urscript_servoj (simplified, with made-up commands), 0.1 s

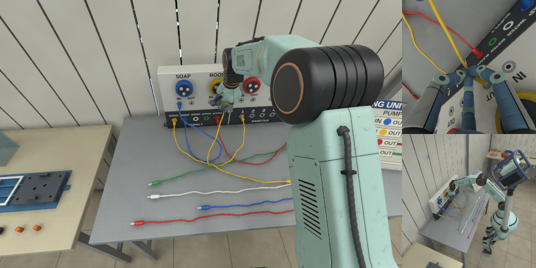R joints -4 34 75 -2 50 -4, 634 37 163, 23 -1 -97, 96 16 23, 0, tips 0 -7 147, 11 2 147, -5 2 147. Torso joints 278. Base. Head -6 49. Camera 50 202 676, 66 -7 -75, -10 -99 0
servoj([-0.0667, 0.5886, 1.3144, -0.0406, 0.8713, -0.0739])
rq_move(255)
set_thumb([0.000, -0.007, 0.147])
set_index([0.011, 0.002, 0.147])
set_middle([-0.005, 0.002, 0.147])
set_torso([0.278])
set_base([0.000, 0.000, 0.0000])
set_head([-0.1020, 0.8511])

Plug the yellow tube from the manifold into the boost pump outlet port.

servoj([-0.0664, 0.5931, 1.3064, -0.0412, 0.8679, -0.0730])
rq_move(244)
set_thumb([0.000, 0.009, 0.138])
set_index([-0.008, -0.004, 0.136])
set_middle([0.013, -0.007, 0.135])
set_base([0.000, 0.000, 0.0001])
